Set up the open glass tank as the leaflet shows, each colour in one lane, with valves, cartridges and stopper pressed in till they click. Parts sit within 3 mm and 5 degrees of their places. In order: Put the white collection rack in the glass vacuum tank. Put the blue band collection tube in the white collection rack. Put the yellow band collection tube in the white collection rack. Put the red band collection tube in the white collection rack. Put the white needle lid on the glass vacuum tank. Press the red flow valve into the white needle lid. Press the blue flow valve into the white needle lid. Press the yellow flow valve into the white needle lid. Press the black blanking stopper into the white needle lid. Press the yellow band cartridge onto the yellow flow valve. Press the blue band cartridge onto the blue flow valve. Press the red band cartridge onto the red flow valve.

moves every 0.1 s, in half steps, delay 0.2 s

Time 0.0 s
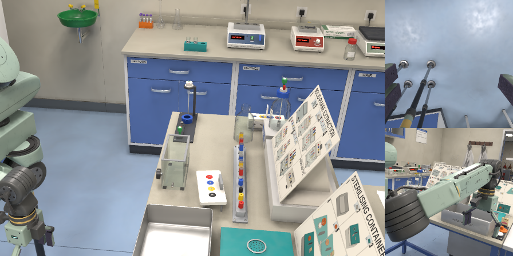C530 R401725457500600500471500404120e319691485

hold
R500494500
R500480500e500482500
R500464500e500464500
R500456500e500454500
R500464500e498460500
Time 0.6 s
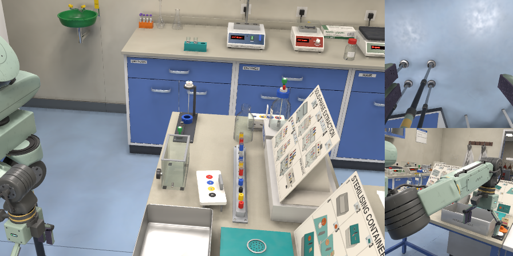C530 R401722457500600500471500404120e319690485

R500476500e498472500
hold
hold
hold
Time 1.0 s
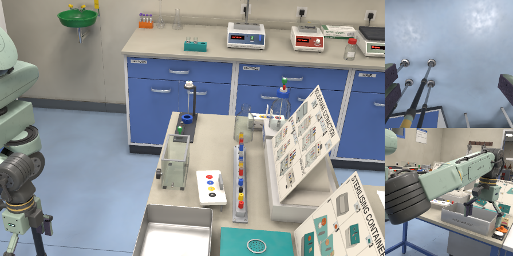C530 R401715457500600500471500404120e319681485

hold
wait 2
B500503500
B501506500
B502510500
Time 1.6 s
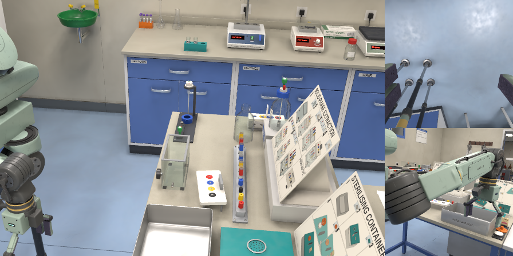C530 R401715457500600500471500404120e319681485

B502513500
B503516500
B503519500
B504523500
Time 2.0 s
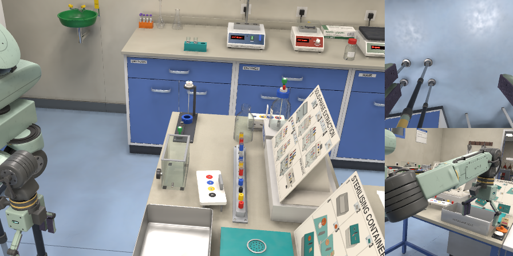C530 R403715461500600500471500404120e321681488

B504526500
B504529500
B505531500
B505533500
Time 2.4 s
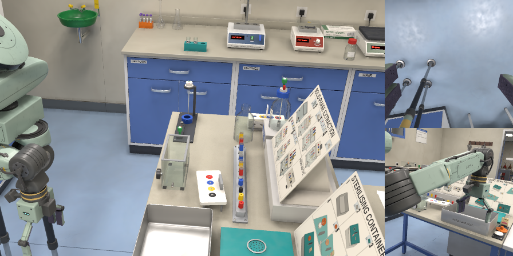C530 R407715470500600500471500404120e326681500

B506535500
B506538500
B507541500
B507542500
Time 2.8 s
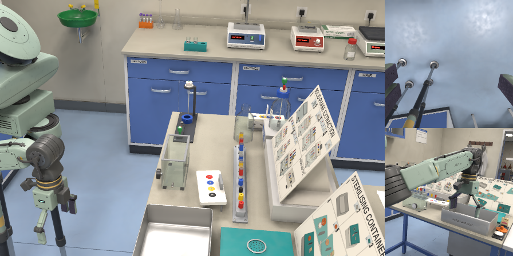C530 R413715481500600500471500404120e331681509

B507543500
B507544500
B507546500
B507546500
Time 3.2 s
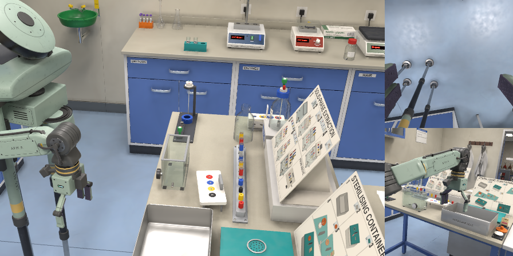C530 R421715497500600500471500404120e339681525

B507546500
B507546500
B507546500
B508547500
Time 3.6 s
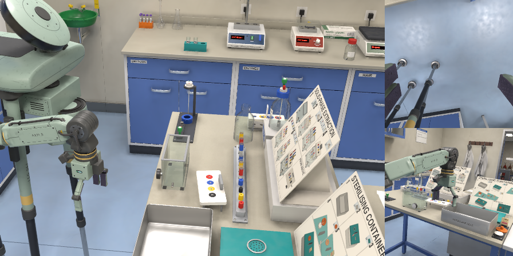C530 R429715515500600500471500404120e348681543

B508547500
B507546500
B507544500
B507543500
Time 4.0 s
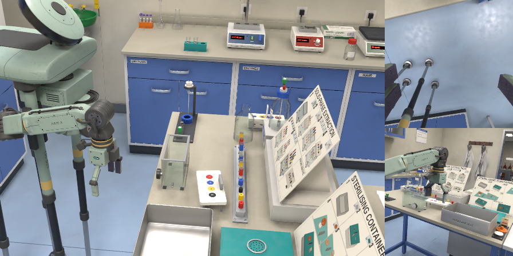C530 R438715533500600500471500404120e356681561

B507541500
B506540500
B506538500
B506535500
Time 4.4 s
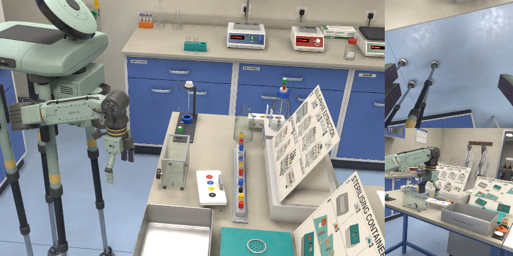C530 R446715549500600500471500404120e364681577

B505533500
B505531500
B504528500
B504524500
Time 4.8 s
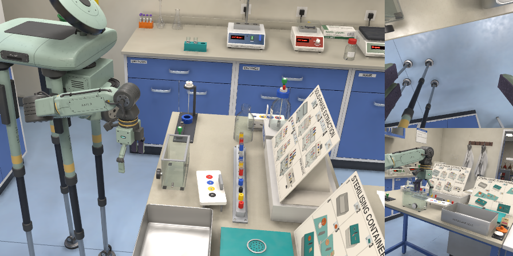C530 R453715563500600500471500404120e371681591

B503522500
B503519500
B503515500
B502512500
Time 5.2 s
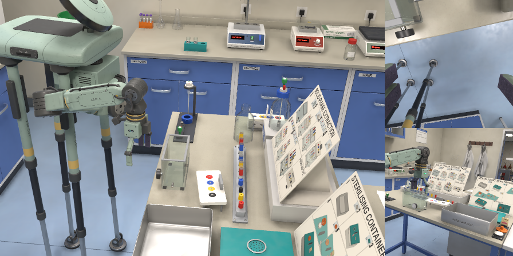C530 R458715574500600500471500404120e377681603

B501509500
B501505500
hold
hold
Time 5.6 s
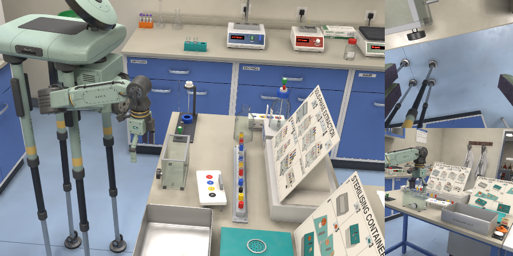C530 R460715578500600500471500404120e378681606

hold
hold
hold
R501498502500500500460
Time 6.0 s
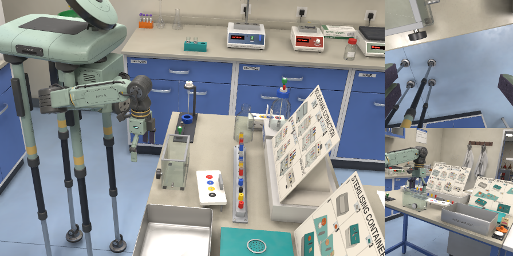C530 R460715578500600500471500404120e378681606

R511490515500504500460
R523480532500510500460
R539470554500518500500e527486492
R551462572500524500500e541488485
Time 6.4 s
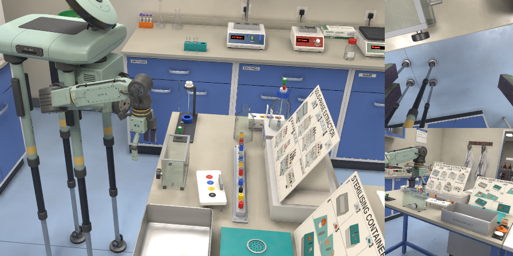C530 R461714580500600500469500405120e379681606

R559464580500524500500e550488481
R562468587502524500460e559496475
R563476589502524500460e566498474
R565486591502524500460e571500476
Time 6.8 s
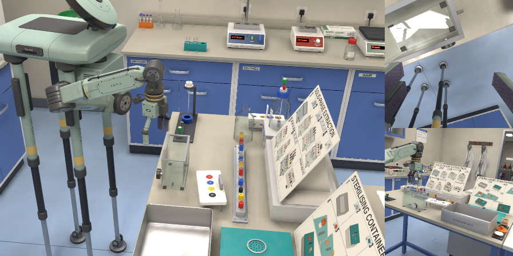C530 R474705598500600499452499412101e390677602

R565492591500524498460e577498479
R564496593500524498460e580498482
R563498591502524499460e585492489
R565500591502524500466e583484497
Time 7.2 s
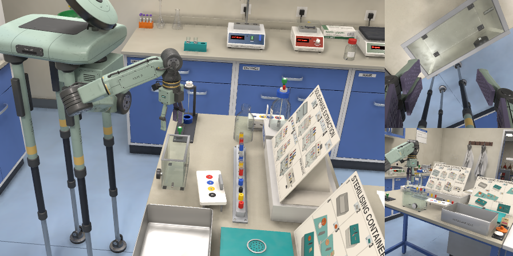C530 R486703614500600499439499421069e402677599

R565500591500522500500e589480505
R565500591500522498500e586474512
R565500591502524499500e583470522
R563498591502524499500e591482522
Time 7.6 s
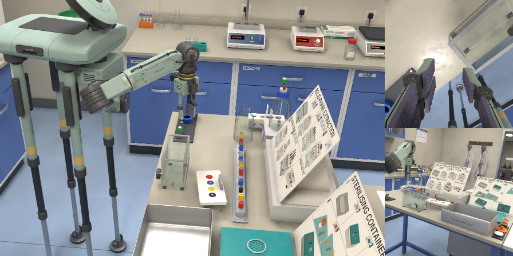C530 R499703634500600499426499432032e420673598

R565498591500522498500e597488525
R567500592500522498500e605498527
R565500589500524498500e608508532
R563500589502524499500e604508539
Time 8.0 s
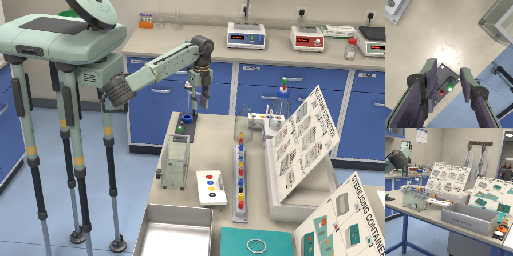C530 R514703655500600499415499447030e445668605

R567500592500524498500e595498551
R565500589500522498500e594504555
R570502586500522498500e588504562
R575506581500524498500
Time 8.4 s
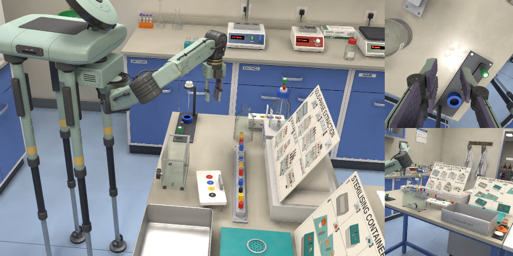C530 R528703674500600499407500462030e466669615

R579506574500524498500e578506572
R586508572500522498500e583522575
R592514563500522498500
R596516556500522498500
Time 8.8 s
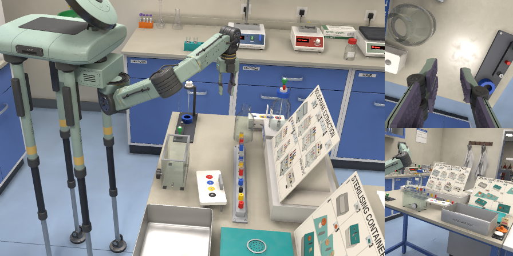C530 R542703689500600500403499477030e479669626

R600518546500522498500
R604522539500520498500
R605524527501520496500
R604524520501518496500
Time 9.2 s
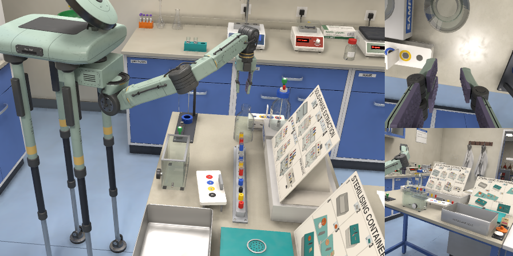C530 R562707701499600500400499492030e495674645

R578520510499512496500
R553514502499508498500
R540510495499506496500
R538510497499504498500
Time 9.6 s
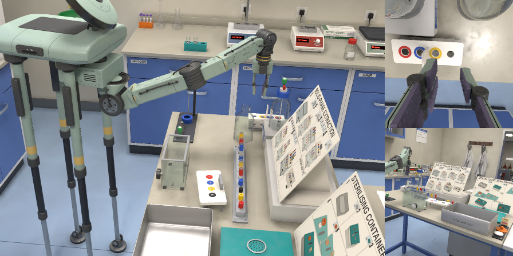C530 R580711706499600500400499504030e503679666

R540510497499504498500
R533514500500504498500
R523524497499504498500
R515528495
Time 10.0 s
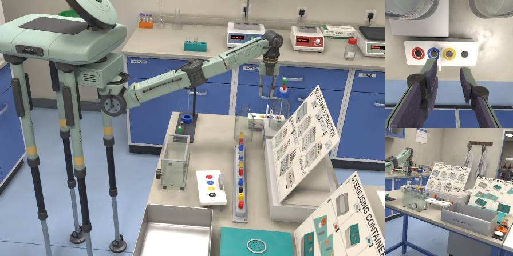C530 R588714706500600501400500508030e506683686

R509520496
R504508499500500500500
hold
R500498500
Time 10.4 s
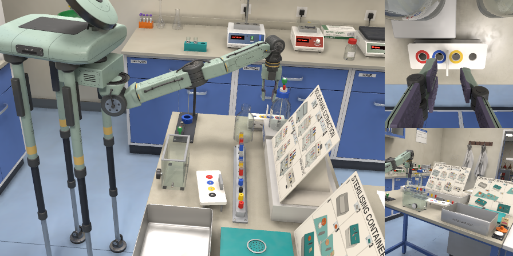C530 R590718705500600500400500508030e506685687

hold
hold
R503518505
R506538508
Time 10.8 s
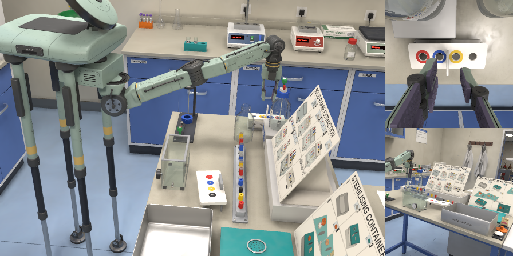C530 R590718705500600500400500509030e506685689

R505556503
R502560500e509518436
R500554500e506514450
R500540500
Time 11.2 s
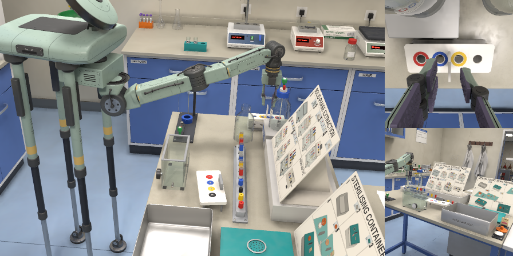C530 R591728706500600499400500509030e508689679

R500522500
hold
hold
R500498500500498500470
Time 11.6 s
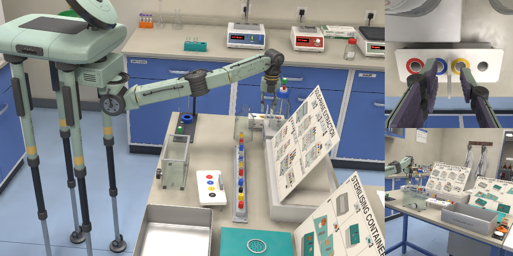C530 R591733706500600500400500509030e508691675

hold
R500500500500500500500
hold
hold
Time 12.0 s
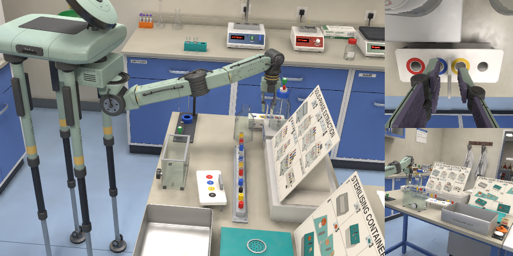C530 R591733706500600500400500508020e508691675

hold
hold
hold
hold
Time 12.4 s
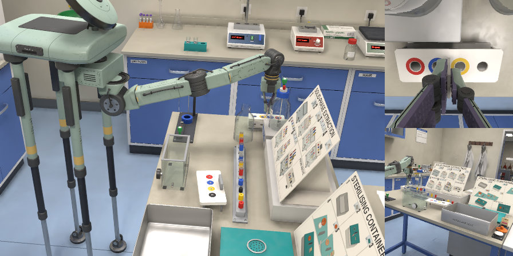C530 R591733706500600500400500508003e508691675

hold
R500482502
R497458503
R486430509500498500500
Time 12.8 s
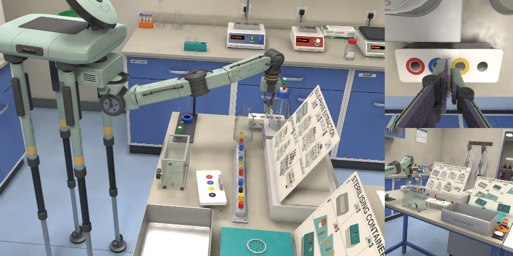C530 R591732706500600500400500508003e508690676

R469416509
R447420508500496500500
R425436505500494500500e474452412
R409450503500492500500e468454402
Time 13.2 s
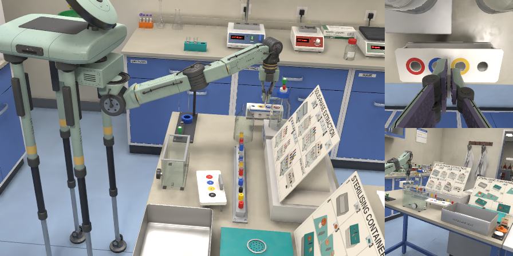C530 R587718708500600500400501507003e507685677

R401458503501492502500e464462409
R397462502501492504500e463468421
R397464500501492504500e461470431
R398466496501488502500e461474437
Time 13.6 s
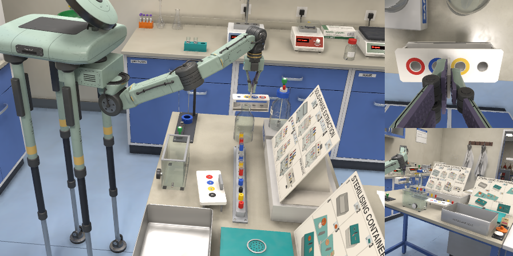C530 R568708709502600500400502501003e500676658

R398468488501482502500e459478437
R398470478500474502500e457482437
R401472466499468504500e456488436
R406476455499460504500
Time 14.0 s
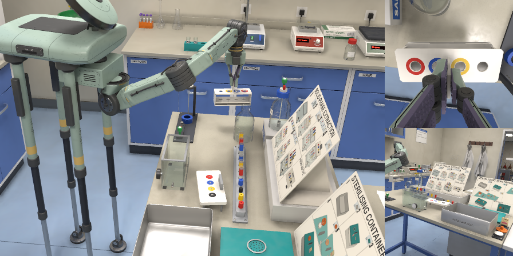C530 R544701707502600500401502488003e489669640

R410480446501454504500
R419484436501450502500
R426488429500446502500
R435492427499444504500e459532437
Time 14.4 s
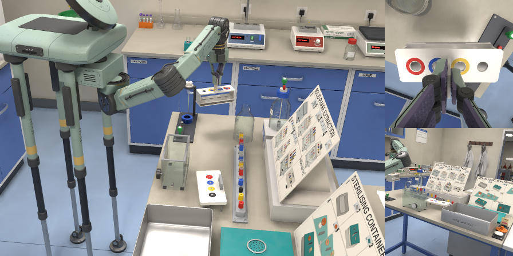C530 R527697698501600500408501462003e482669630

R442496425499444504500e444516440
R444498423500444502500e430506440
R445496421500442502500e425508443
R444496423500444502500e428514448
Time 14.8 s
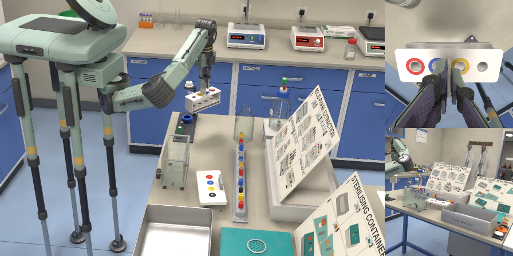C530 R512695680501600500433501425003e468675612

R446496424500444502500e421510453
R446496424500444502500e411502458
R450498426500446502500e407498466
R458498441500456502500e424498476
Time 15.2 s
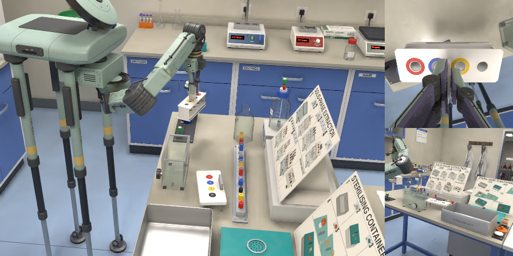C530 R502695666501600500464501407003e456677604

R472498461500470500500e446498485
R486498480500484500500e471498493
R496498493
hold
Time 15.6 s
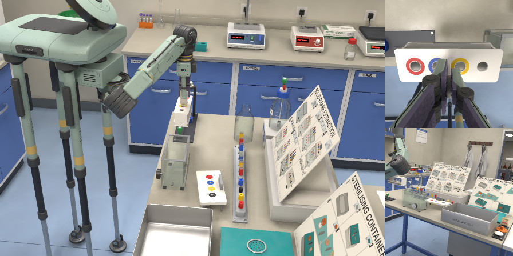C530 R495694656501600500491500400003e440677599

R500500500
hold
B501497500
B502491500
B503483500
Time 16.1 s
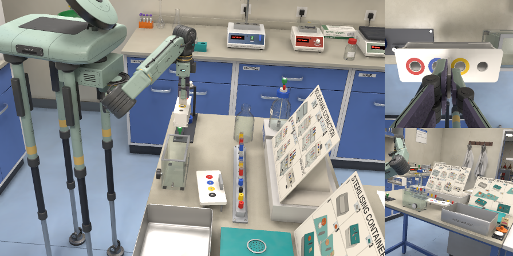C530 R494694655500600500492500400003e439677598

B505477500
B506471500
B508466499
B508462499
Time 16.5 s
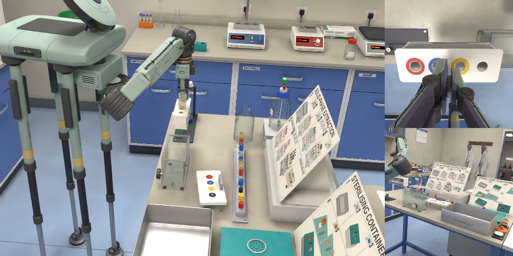C530 R494694648500600500492500400003e438677589

B509460499
B509459500
B509459500
B509460500
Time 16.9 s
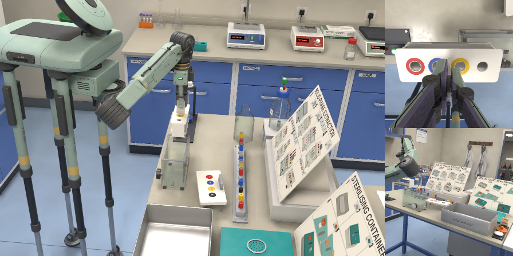C530 R492694633500600500492500400003e437677576

B508463500
B507466500
B506470500
B505477499
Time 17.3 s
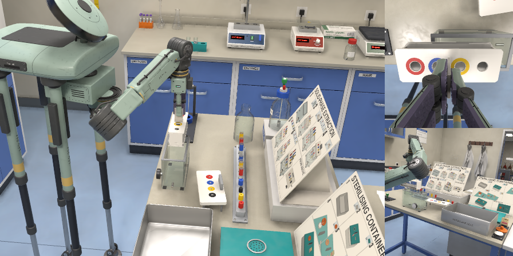C530 R491694616500600501491501400003e435677559

B504483499
B502491500
hold
hold
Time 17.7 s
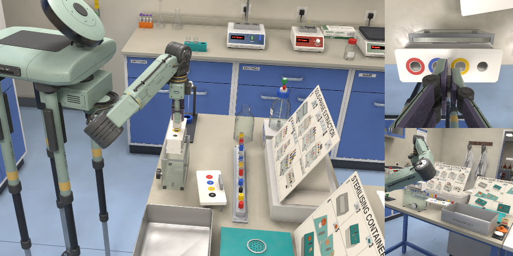C530 R490694605500600501491501400003e434677549

hold
hold
hold
hold
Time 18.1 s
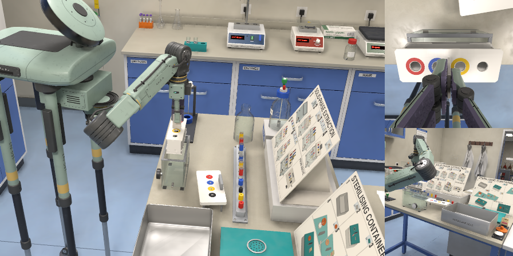C530 R490694605500600500491500400003e434677548

R500514500e484494500
R498528500e469488499
R498532500e474494498
R498530500
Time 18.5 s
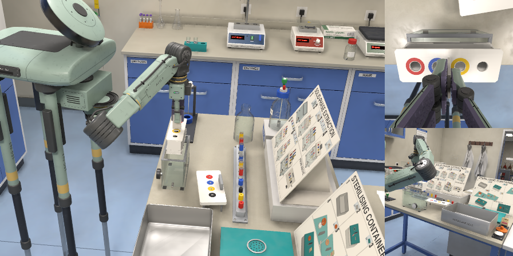C530 R490696605500600500491500400003e431676548

R500540500
R500550500
R500564500
R500570500
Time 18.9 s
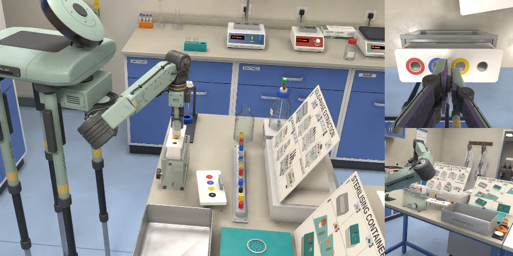C530 R490703605500600500491500400003e430677547

R500572500e493532486
R500572500e490526489
R500566500e483512494
R500556500e480496499
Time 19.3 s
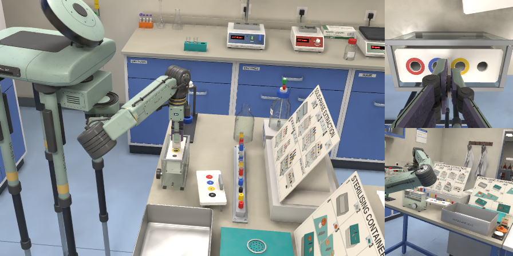C530 R490719605500600500491500400003e429686543

R500536500e484492500
R498520500e492498500
hold
R500502500
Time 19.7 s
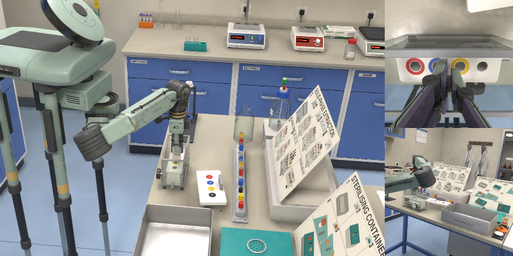C530 R490730605500600500491500400003e426685543

hold
hold
R500500500
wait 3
R500500500500500500522
hold
hold
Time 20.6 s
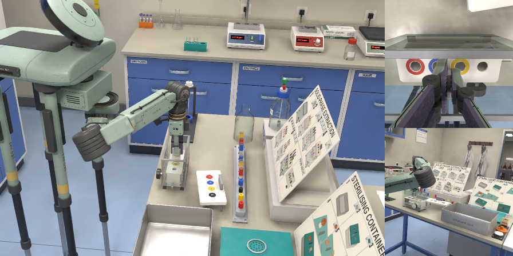C530 R490730605500600500491500400005e425686543

hold
hold
hold
hold
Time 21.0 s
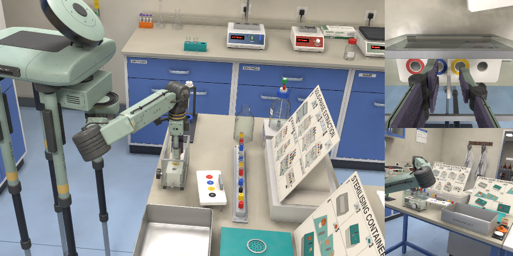C530 R490730605500600500491500400028e425686543

hold
R500482500
R502460500
R504432501
R510416502500506500503e511454521
R536430513500522502500e526440529
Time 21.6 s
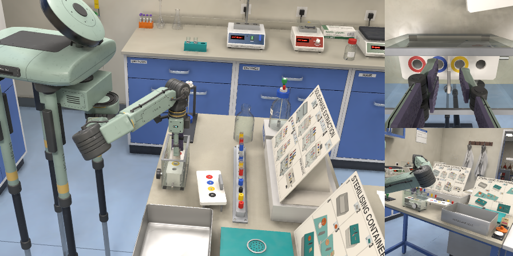C530 R490725605500600500491500400028e426682544

R564454523500538502500e551440537
R583480532500548500500e579470533
R591496534499554498500e594496526
R593504534500556498500e596504529
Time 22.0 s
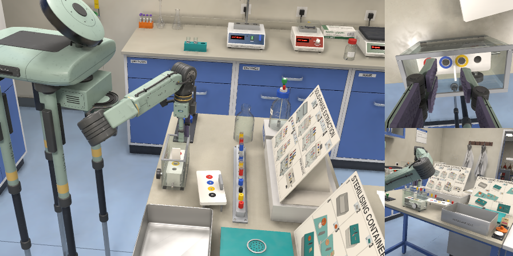C530 R497712607500600500477500403031e431673549

R593504534500556500500e591506534
R591506534500556500500e585506539
R591506534499556498500e578502543
R593504534499556498500e580510546
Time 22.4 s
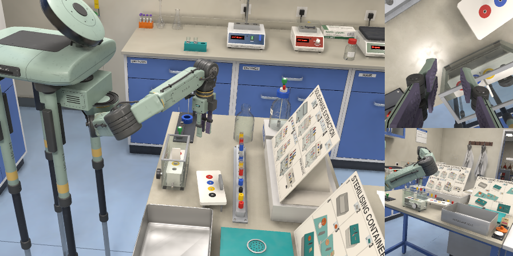C530 R516712614499600500442500419031e451673556

R593504534499556498500e576510551
R595506535500556498500e569500557
R591510534500554498500
R581524531499550498500
